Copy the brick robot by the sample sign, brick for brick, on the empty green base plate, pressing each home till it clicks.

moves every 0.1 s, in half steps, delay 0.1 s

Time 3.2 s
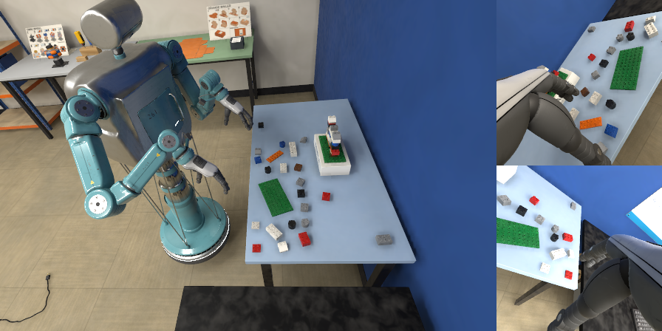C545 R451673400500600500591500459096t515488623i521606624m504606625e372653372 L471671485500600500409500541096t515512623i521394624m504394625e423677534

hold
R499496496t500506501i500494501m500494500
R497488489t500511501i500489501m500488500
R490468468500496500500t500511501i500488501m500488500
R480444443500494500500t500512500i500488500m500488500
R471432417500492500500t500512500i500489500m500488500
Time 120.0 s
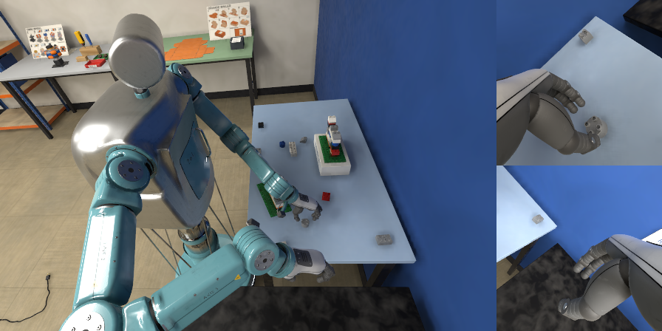C545 R519660311501600500600499509048t515516624i521578625m504578625e431614273 L534721389500600500400500494047t515484624i521422625m504422625e471662450

L502530501t500498500i500502500m500502500e513490499
L500528500t500495499m500501500e509492498
L500518500t500497500e505494497
L500510500t500495500i500504500m500504500e502496499
Lm500504501
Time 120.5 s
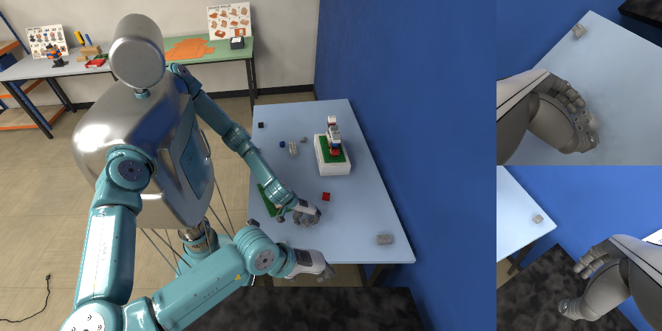C545 R519660311501600500600499509048t515516624i521578625m504578625e431614273 L534727389500600500400500495041t515480624i521425625m504424625e473660449

Li500504500
Lt500497500i500504500m500504500
Lt500497501m500505500
Lt500497500i500504500m500506499
Lt500496500i500503500m500505500
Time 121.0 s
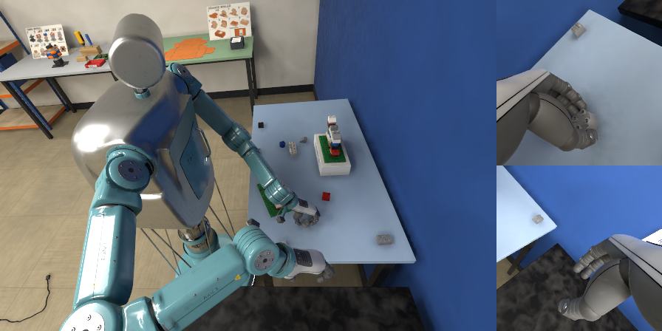C545 R519660311500600500600500509048t515516624i521578625m504578625e431614273 L534727389500600500400500495031t515476625i521430625m504430625e473660449

Lt500495500i500504501m500505500
Lt499500500i500504500m500499500
Li500505500m500499500
Lt500491498i500504499m500504499
Lt502481495i499508497m501507498
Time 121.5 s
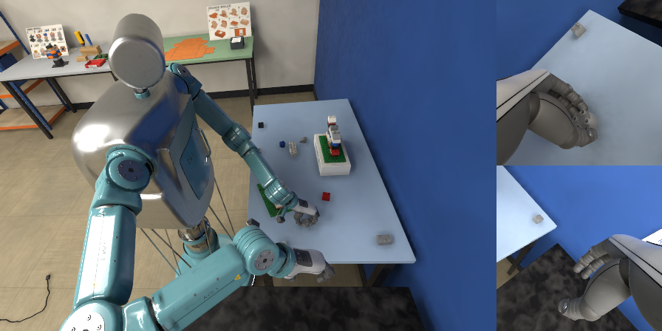C545 R519660311501600500600500509048t515516624i521578625m504578625e431614273 L534727389500600500400500495028t515476625i521434626m504432625e473660449

Lt502483496i499506498m501506499
Lt502483495i499508497m500506498
L499494502i500509498
L497482503500498500500i500510497e510496515
L484458512500494500500e515496535
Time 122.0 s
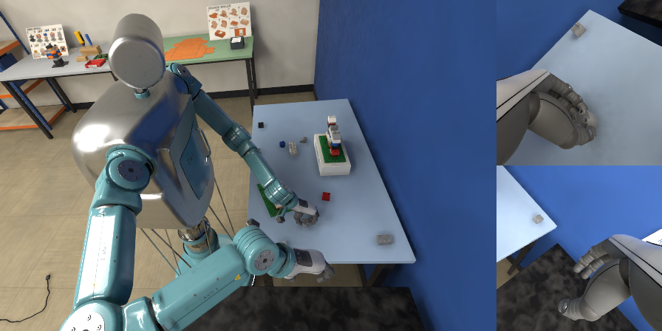C545 R519660311501600500600500509048t515516624i521578625m504578625e431614273 L534727390500600500400500495024t516473624i521434625m503433626e474660451

L468434525500492500500i499510497e510502555
L444418545500486500500t501483495i499510497m501507497e498512568
L428414559500480500500t502481494i499512496m501508497e489516572
L419428567501478502500t502478493i499513496
L420450565501478502500t502477493i499514496m501509497
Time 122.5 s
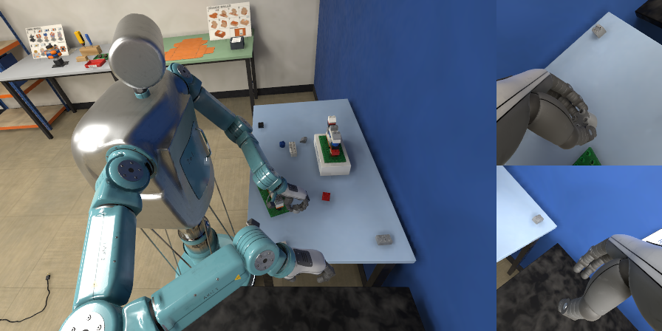C545 R519660311501600500600499509048t515516624i521578625m504578625e431614273 L522708400501600500401501483024t516473624i521434625m504433625e473663468

L436484553501482502500
L455510537502488501500
L476520520502494501500
L490514508t501481494i499512496m500508497
L498508501t501484496i499509498m500507498
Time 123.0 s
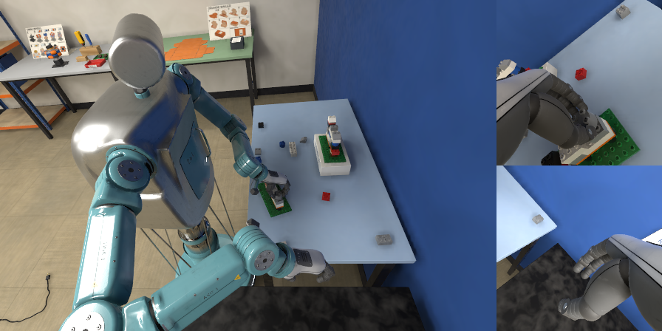C545 R519660311500600500600500509048t515516624i521578625m504578625e431614273 L509706410501600500404501472024t516472624i521434625m504433625e467667474

hold
hold
Li500510497
hold
L501500498
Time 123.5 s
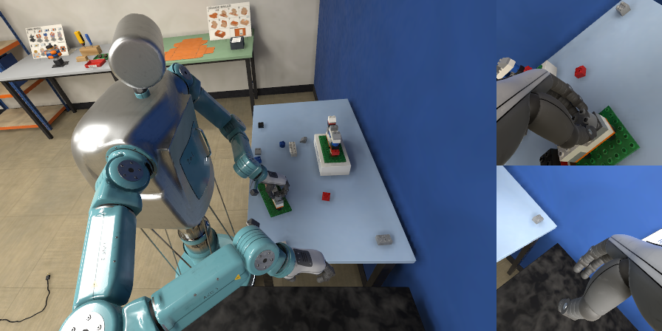C545 R519660311501600500600499509048t515516624i521578625m504578625e431614273 L509707410500600500404500472024t516473624i521434625m504433626e467667474

L501502498502504501500
L500504500502506499500
L501506502
L503506503500502500500
L503506505
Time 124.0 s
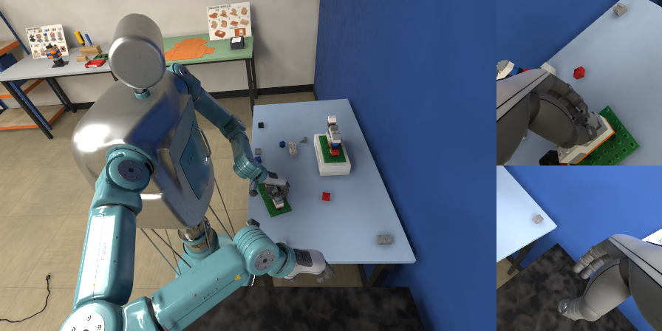C545 R519660311501600500600499509048t515516624i521578625m504578625e431614273 L509708410501600501403501475024t516473624i522434625m504433626e467667475

L503508505
L500514500
L499516498
L498518499t501481494i499510497m501507497
L498518499t501479493i499512496m501508497
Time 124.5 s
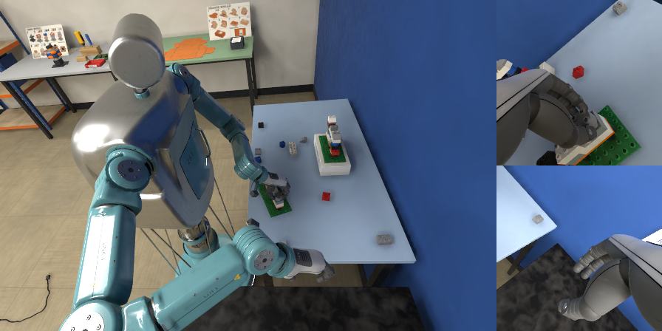C545 R519660311501600500600499509048t515516624i521578625m504578625e431614273 L510710411501600501403501475024t516473624i522434625m504434625e466667475

L498516499t502477493i499513496
Lt502477493
hold
hold
L498506499t501488497i500506498m500504499
L498500499t501500500i500501500m500501500e506496502
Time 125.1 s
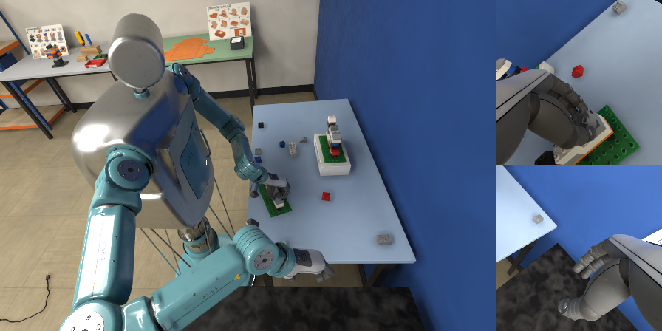C545 R519660311501600500600499509048t515516624i521578625m504578625e431614273 L510710411501600501403501475024t515473624i521434625m504434625e466667475

L498500499t500501500i500499500m500499500
Lt500502500i500499500m500499500
Lt500502500i500498500m500498500
Lt500502500i500498500m500497500
Lt500505500i500494500m500494500
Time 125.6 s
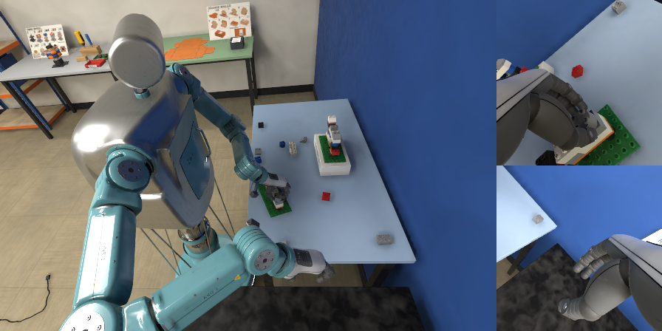C545 R519660311501600500600499509048t515516624i521578625m504578625e431614273 L509710411501600501403501475030t515476624i521432625m504431625e467667475

hold
Lm500497500
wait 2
Lt500503500i500497500m501498500
L502494501t500505500i500495500m501496500
L502484501t500504500m500496500
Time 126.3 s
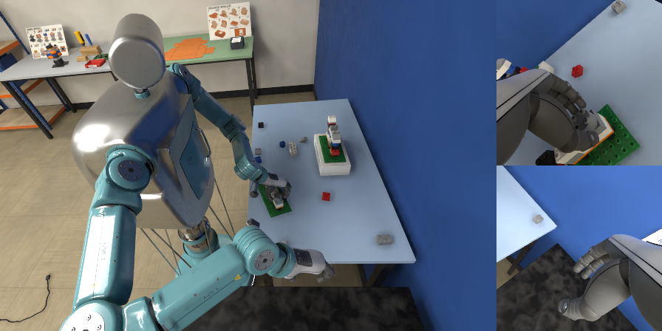C545 R519660311501600500600499509048t515516624i521578625m504578625e431614273 L510710411501600501403501475043t515482624i522424625m504424625e467667475

L501466502
L500452506
L505450526
L511458553
L514476587500502500500e498480582
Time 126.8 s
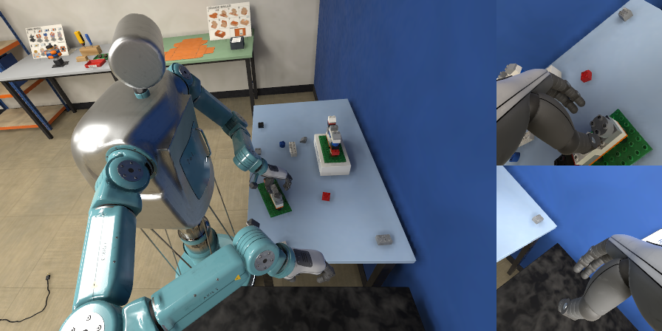C545 R519660311501600500600499509048t515516624i521578625m504578625e431614273 L511699416501600501403501475047t515484624i522422625m504422625e469664480

L515490614e484472612
L506498628499502502500e468466624
L498500628499502502500e456460623
L487500623500504500500e447452618
L476502618e438442612
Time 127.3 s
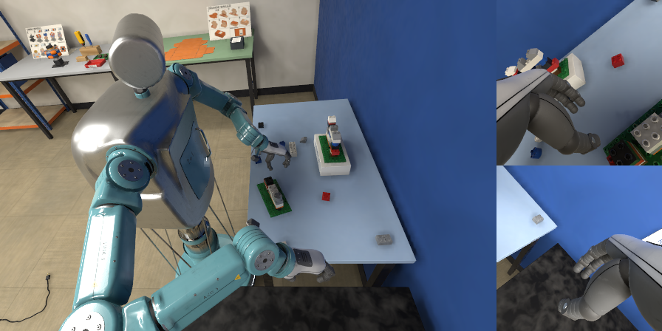C545 R519660311501600500600499509048t515516624i521578625m504578625e431614273 L512698448501600501403501478047t515484624i522422625m504422625e460655511

L463512612499502502500e433432602
L454524608499502502500
L443550603500502500500
L434572596500502500500
L432580583500502500500
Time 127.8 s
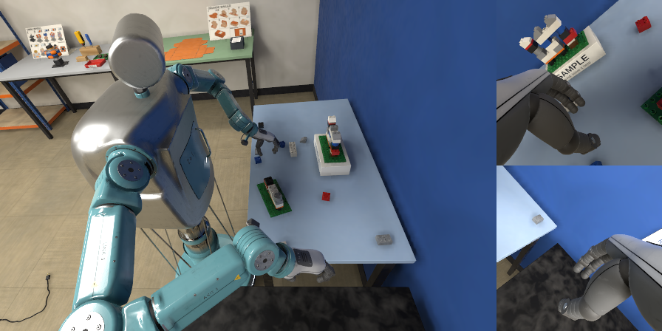C545 R519660311501600500600499509048t515516624i521578625m504578625e431613273 L499708476500600500402500480047t515484624i522422625m504422625e442637533

L436574568500502500500
L455554544499502502500
L475530522
L490512508
hold
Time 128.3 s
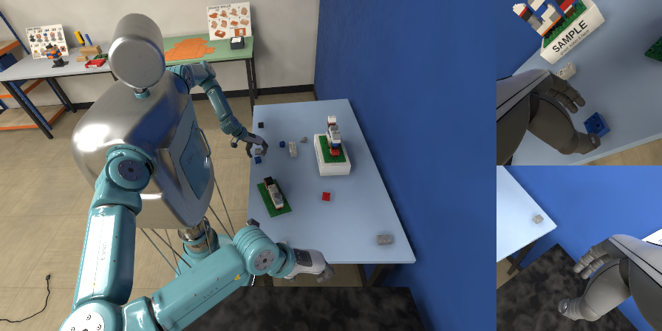C545 R519660311500600500600500509048t515516624i521578625m504578625e431613273 L489719486500600500402500481048t515484624i522422625m504422625e435632536

hold
hold
L504510499
L506520500501500498500
L506528500
L502532501t500498500i500502500m500502500
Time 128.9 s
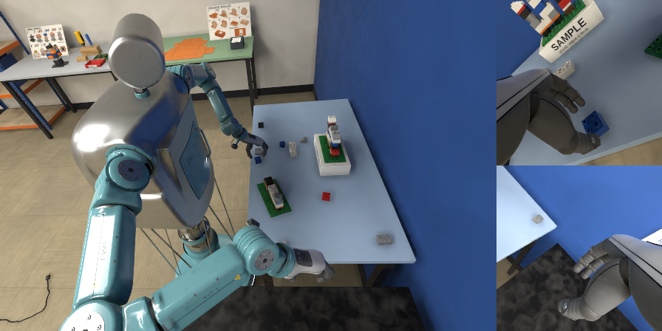C545 R519660311501600500600499509048t515516624i521578625m504578625e431613273 L489722486500600500402500481048t515484624i522422625m504422625e435635535

L500528500t500495500m500501500
L498518499t500497500m500502500
L500510500t500495500i500504500m500505500
Lt500496500i500504500
Li500505500m500505500
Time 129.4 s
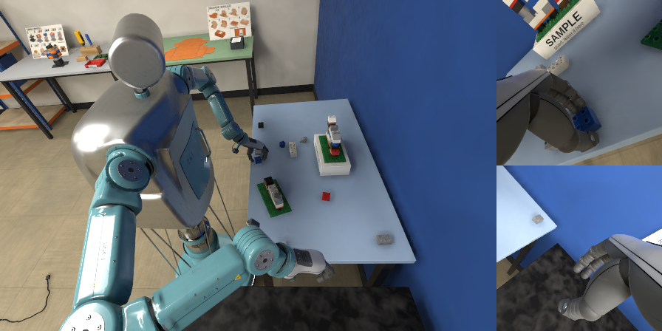C545 R519660311501600500600499509048t515516624i521578625m504578625e431613273 L489728486500600500402500481039t515480624i521425625m504426625e435638534

Lt500496500i500504500m500505500
Li500504500m500505500
Lt500496500i500504500m500505500
Lt500496500i500504500m500505500
Lt500501500i500504500m500500499
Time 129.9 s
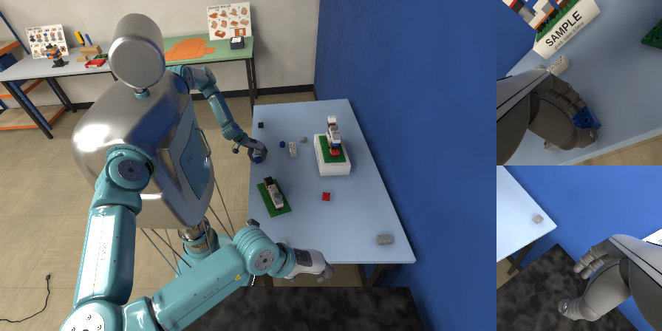C545 R519660311501600500600500509048t515516624i521578625m504578625e431613273 L490727486500600500402500481029t516476625i521431625m504432626e435638534

Lt500495499i500502500m500502499
Lt501486496i499507498m500505498
Lt502477493i499511496m501508497
L500498500t502476493i499513496
L500492500i500514496m501509497
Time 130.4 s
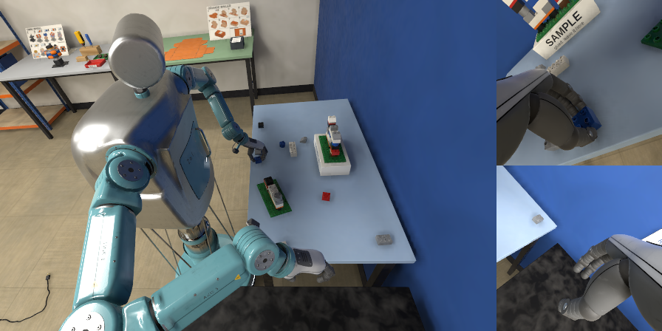C545 R519660311501600500600500509048t515516624i521578625m504578625e431613273 L490727486500600500402500481026t516474624i521433625m504433625e435637534

L503482497
L519458484
L537436471498498499500
L555418449500496500500e540506490
L568410427500496500500
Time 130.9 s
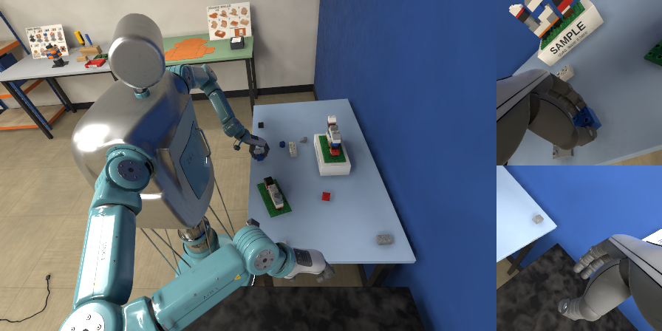C545 R519660311501600500600499509048t515516624i521578625m504578625e431614273 L495717482501600500402501480026t516474624i522433625m505433625e439636534

L566412408500496500500
L555424399500494500500
L539448388500494500500
L526474381500494500500e573572398
L512494373500494500500
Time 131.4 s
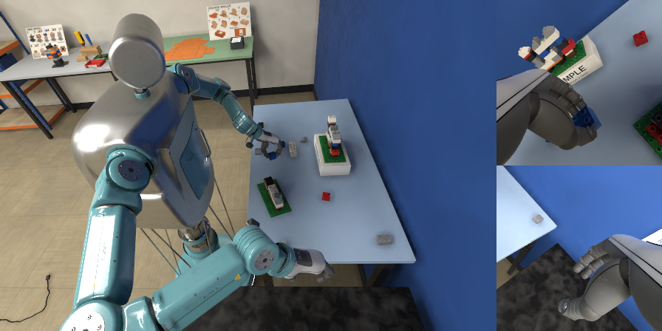C545 R519660311500600500600500509048t515516624i521578625m504578625e431614273 L509699456500600500403500475026t516474624i522433625m505433625e457653515

L498508369500494500500
L485528374500496500500
L479542388500496500500e514542394
L481540424
L490526460
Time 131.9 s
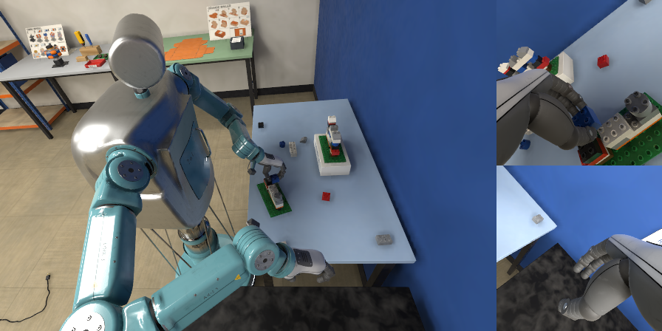C545 R519660311500600500600500509048t515516624i521578625m504578625e431614273 L506704425500600500404500471026t516474624i522433625m505433625e464666487

L496514484
hold
hold
hold
hold
L499502502500502500500
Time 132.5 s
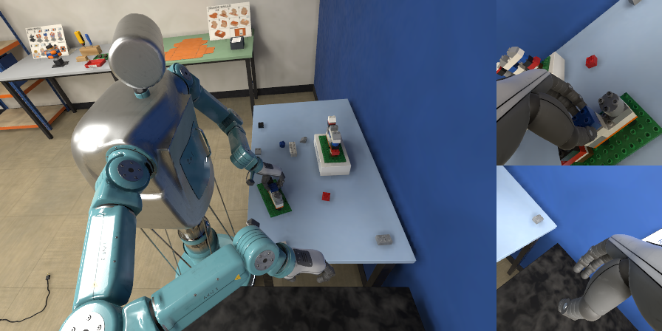C545 R519660311500600500600500509048t515516624i521578625m504578625e431614273 L506707422500600500404500471026t516474624i522433625m505433625e463667485

L499506502502506499500
L501508502
L503508503
L503508505
L503508505
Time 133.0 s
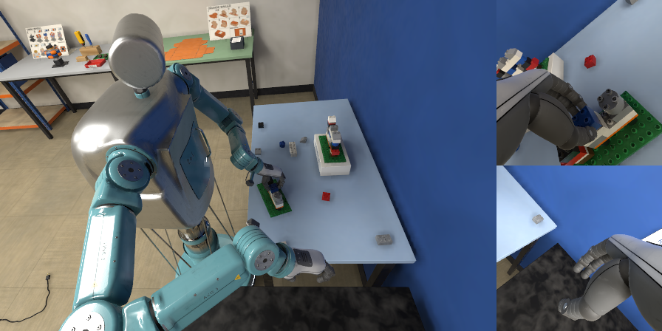C545 R519660311500600500600500509048t515516624i521578625m504578625e431614273 L506709422501600501404501474026t516474624i522433625m505433625e463666487

L501510502
L500514500
L500518500
L500520500
L498516499
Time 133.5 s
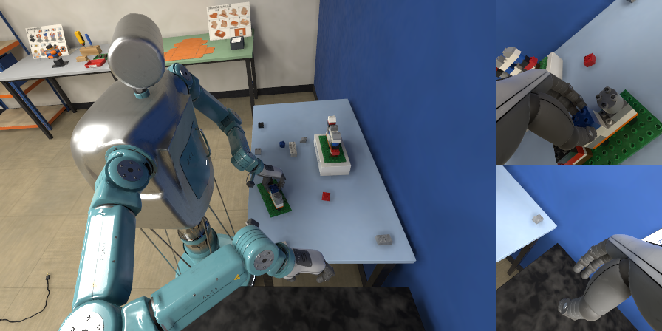C545 R519660311501600500600499509048t515516624i521578625m504578625e431613273 L506710423501600501404502474026t515474624i522433625m505433625e462667487

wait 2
L498508499t501488497i499507498m500504499
L498502499t501500500i500501500m500501500
L498500499t500501500i500499500m500499500
Lt500501500i500498500m500498500
L498502499t500501500i500498500m500498500
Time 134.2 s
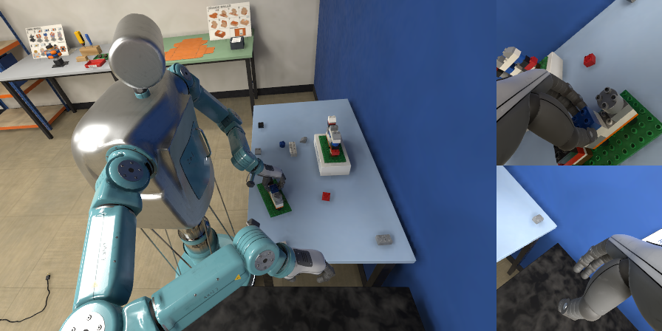C545 R519660311500600500600500509048t515516624i521578625m504578625e431614273 L506710423501600501404501474030t515476624i522431625m504431625e462667487

Lt500502500i500498500m500497500
Lt500504500i500496500m500496500
Li500497500m500497500
Lm500498500
L500498500t500502500i500498500m500498500
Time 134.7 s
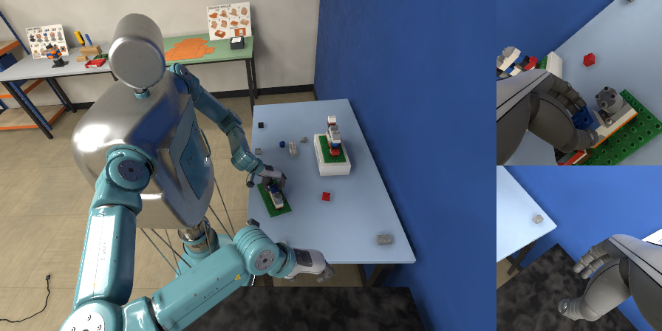C545 R519660311501600500600499509048t515516624i521578625m504578625e431614273 L506710423501600501404501474037t515480624i522427625m504427625e462667486

L500492500t500505500i500495500m500495500
L501482502m500495500
L502458509500496500500
L505438520500490500500e519486505
L510436548500476500500
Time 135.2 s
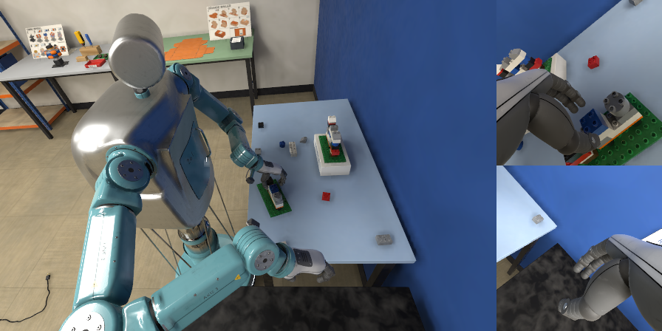C545 R519660311501600500600499509048t515516624i521578625m504578625e431614273 L506702424501600501404501470047t515484624i522422625m504422625e464665487

L515446575500462500500e516478531
L516466585499458502500e553436556
L516484585502458501500e571408567
L517496590502456501500e550414561
L520500601499450502500e519434559
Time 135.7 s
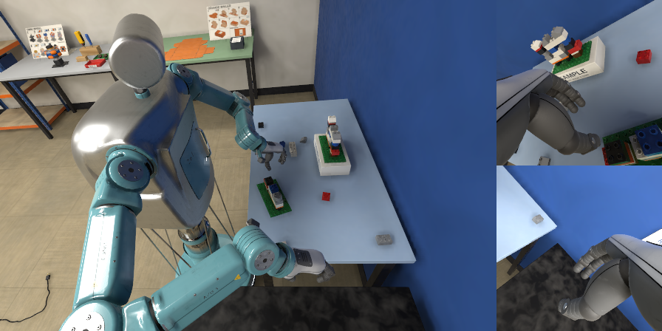C545 R519660311501600500600499509048t515516624i521578625m504578625e431613273 L510694445501600501421501439047t515484624i522422625m504422625e475650501

L522500618499442502500e498450562
L524500627500436500500e482464557
L525504627500436500500e472476550
L524520627500436500500e468486543
L523540629500436500500e470494533
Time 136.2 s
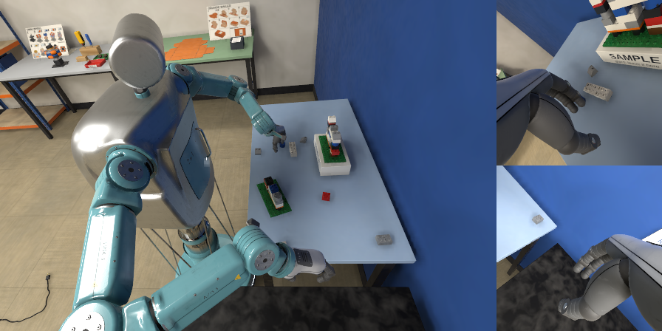C545 R519660311501600500600499509048t515516624i521578625m504578625e431613273 L517696477500600500466500406047t515484624i522422625m504422625e470641515

L525564629500438500500e476502520
L525582627502438501500e484510506
L521586613502444499500e494516492
L517578596501452498500
L511556565501468498500
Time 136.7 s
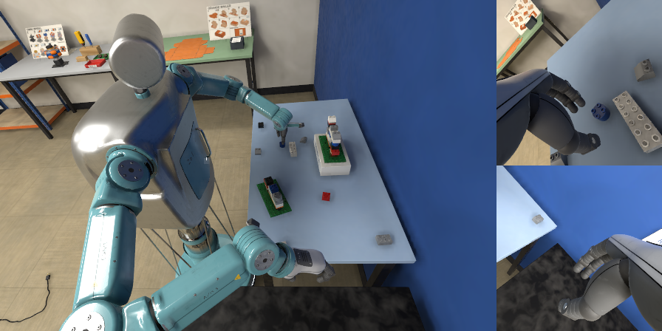C545 R519660311501600500600499509048t515516624i521578625m504578625e431614273 L523715508500600500518500402047t515484624i522422625m504422625e467644516

L507532535501484498500
L503512513502494499500
L501504502
hold
hold
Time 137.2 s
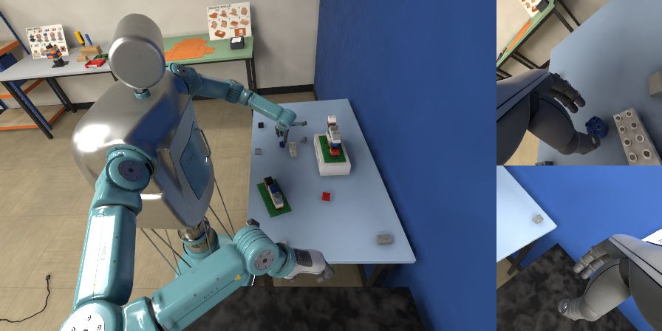C545 R519660311501600500600499509048t515516624i521578625m504578625e431614273 L523720513500600500526500404047t515484624i522422625m504422625e468645514

hold
L503510497
L505520495498500501500
L503528497
L501530498t500498500i499501500m500502500
L498526499t500495500i499502500m500501500
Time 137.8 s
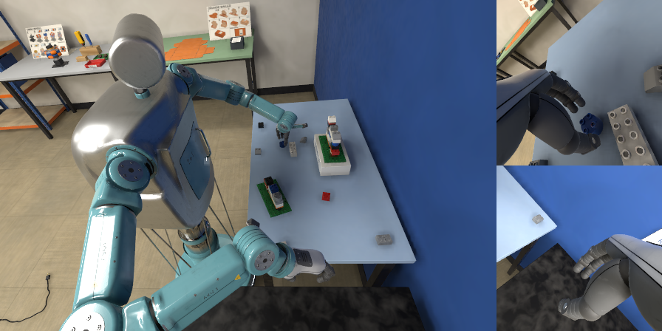C545 R519660311500600500600500509048t515516624i521578625m504578625e431614273 L524724513500600499526500404047t515484624i522422625m504422625e469647511

L500518500t500497500m500502500
L502510501t500495500i500504500m500505500
Lt500496500i500504500
L500500500i500504500m500505500
Lt500497500i500504500m500505500
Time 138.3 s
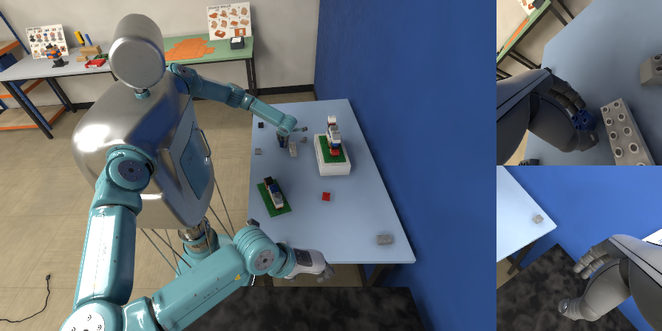C545 R519660311501600500600500509048t515516624i521578625m504578625e431614273 L524727512500600499526500403036t515478624i521427625m504427625e469648510

Lt500497500i500504500m500505500
Lt500496500i500504500m500505500
Li500504500m500505500
Lt500501500i500504500m499500500
Li500504500
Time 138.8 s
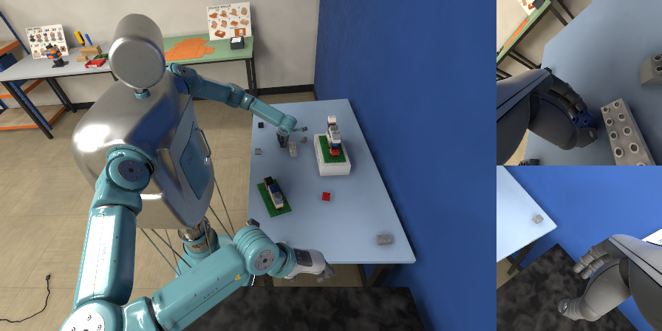C545 R519660311501600500600500509048t515516624i521578625m504578625e431614273 L524727513500600499526500403027t516475624i521433625m504433626e469648510

Li500504500m500499500
Lt500496499i500501499m500502499
Lt501487498i500504499m501505499
Li500504499
Lt501488498i500506499
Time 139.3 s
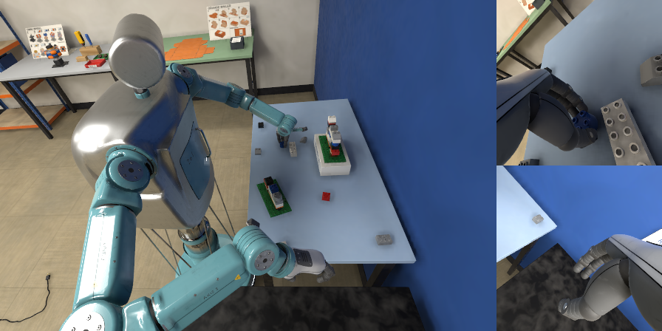C545 R519660311501600500600500509048t515516624i521578625m504578625e431614273 L524727513500600499526500403025t516474624i521434625m504433625e469648510

L501492498t500488497i500509498m500505498
L499482496500504500500t501485496i499510497m500506498
L493458479500512500500
L487436457500524500500t501484496i499511497m500508498
L478418428500542500500t501483495i500512496e486470538
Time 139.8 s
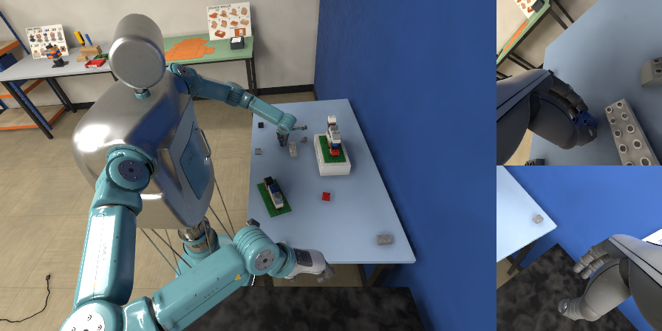C545 R519660311500600500600500509048t515516624i521578625m504578625e431614273 L523721509500600499520500402024t516474624i521435625m504434625e467646514

L470410405500556500500t501480494i500513496m500509497e491468533
L465406391500564500500t501478493i500514495
L465410385499568502500t502477492i499515495m501509496
L466428383499568502500
L464450382499568502500t502477493
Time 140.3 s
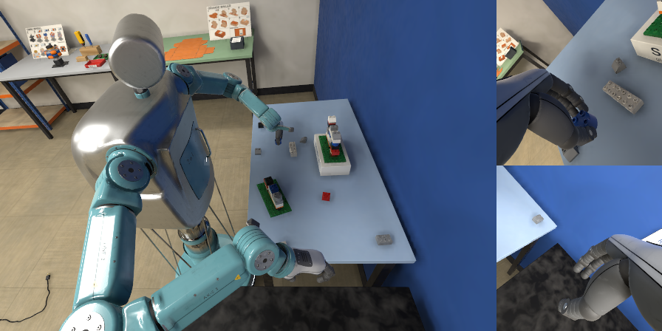C545 R519660311500600500600500509048t515516624i521578625m504578625e431614273 L514696481501600500462500408023t516473624i521436625m504434625e467640519

L464472382499568502500e526506472
L464492382499568502500e530510465
L466516383500568500500e526520457
L465534385500566500500e521528454
L468552396498560501500e514530456
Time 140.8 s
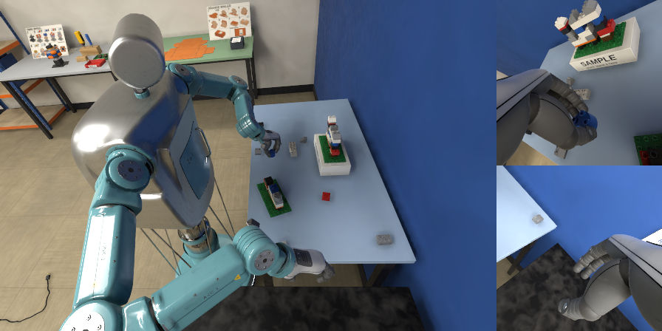C545 R519660311500600500600500509048t515516624i521578625m504578625e431613273 L506695453500600500419501442023t516474624i521436625m504434625e473645509

L474562414498552501500e506528462
L482550443498534499500e501520473
L489530470498518499500
L497514489
hold
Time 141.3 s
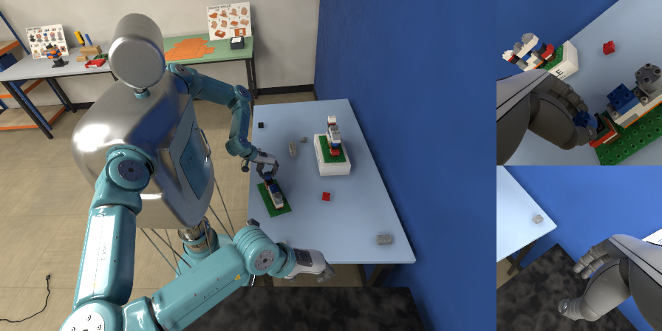C545 R519660311501600500600499509048t515516624i521578625m504578625e431613273 L501706437500600500404500472023t516474624i521436625m504434625e474649502

L500500500500500500500
L499500502
hold
hold
L504502501501502502500
L506506500503502503500
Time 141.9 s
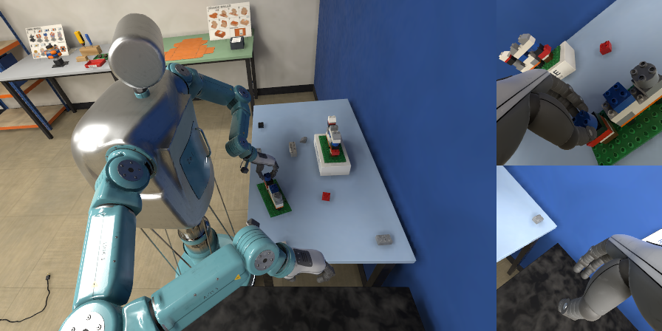C545 R519660311500600500600500509048t515516624i521578625m504578625e431613273 L501707437500600500404500472023t516474624i521436625m504434625e474649502

L508508502
L505508504
L505508505
L503508505
L501512502
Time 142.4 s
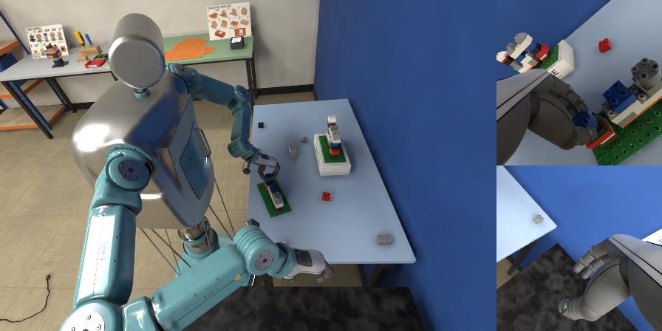C545 R519660311501600500600499509048t515516624i521578625m504578625e431613273 L502709437499600501404499473023t516474624i521436625m504434625e474649502

L498514499
L498518499
L498522501
hold
hold
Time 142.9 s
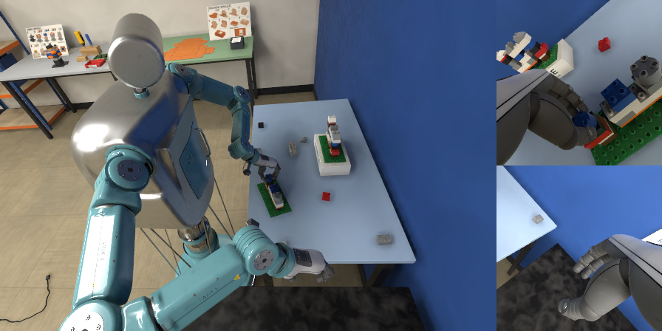C545 R519660311501600500600499509048t515516624i521578625m504578625e431613273 L502710437500600501404500473023t515474624i521437625m504435624e474650502

hold
L498508501t501488497i500507498m500504499
L498500501t500499500i500500501m500500501
Lt500501500i500499500m500499500
Lt500501500i500499500m500499500
Lt500502499i500498499m500498499
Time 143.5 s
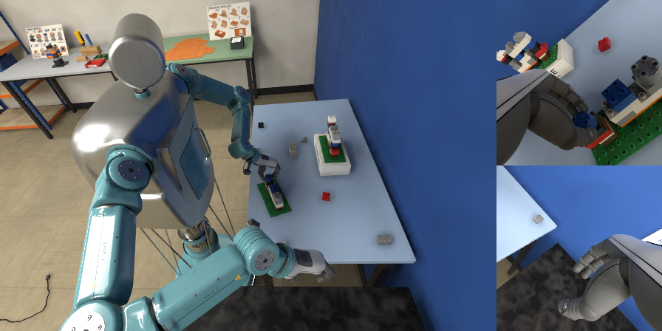C545 R519660311500600500600500509048t515516624i521578625m504578625e431614273 L502710437499600501404499473027t516476624i521435625m504433625e474650502

Lt500502500i500498500m500497500
Lt500506500i500492500m500493500
Lt500504500i500492500m500495500
Lt500502500i500494500
L500498500t500501500i500497500m500498500
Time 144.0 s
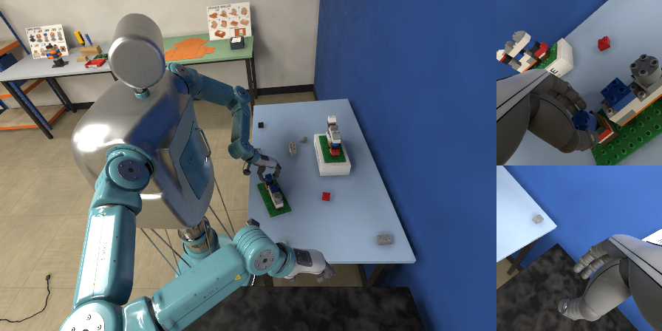C545 R519660311501600500600499509048t515516624i521578625m504578625e431613273 L502710438499600501404499473039t515481624i521427625m504427625e474650502

L500492500t500504500i500495500m500495500
L501482502
L505458512500498500500
L509436527500494500500e512466526
L522422570500486500500
